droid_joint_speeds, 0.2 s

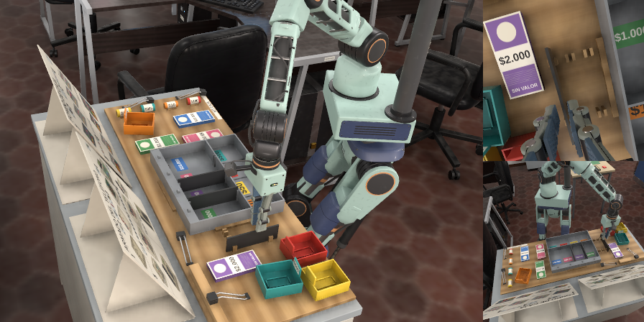R joints -36 49 33 90 -32 51 57, 321 467 91, 0 0 -100, 40 -92 0, 15. Torso joints 384. Base. Camera 454 1570 1103, -6 -80 -60, -100 2 7

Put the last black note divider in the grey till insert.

[-0.07, 0.15, -0.10, 0.01, -0.07, -0.16, 0.05, 0.89, 0.000, 0.000, 0.000, 0.00]
